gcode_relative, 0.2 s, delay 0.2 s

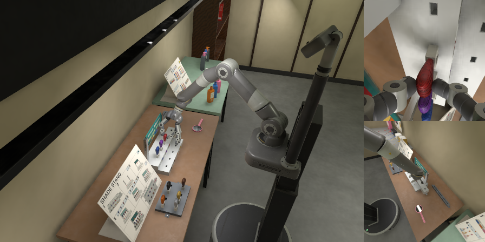R 705 16 990, 24 52 -82, -96 -2 -29, 18, tips 0 -21 175, 30 97 176, 0 19 178, -30 94 176. Base. Camera 76 1270 2100, 31 -75 -58, -92 -40 3

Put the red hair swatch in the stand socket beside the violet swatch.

G91 G1 X0.0 Y0.0 Z0.0 A0.0 B0.0 C0.0 S28.9
M100 (thumb) 0.0 -1.8 0.0
M100 (index) 0.0 16.4 -10.2
M100 (middle) 0.0 1.6 -0.1
M100 (ring) 0.0 17.2 -9.1
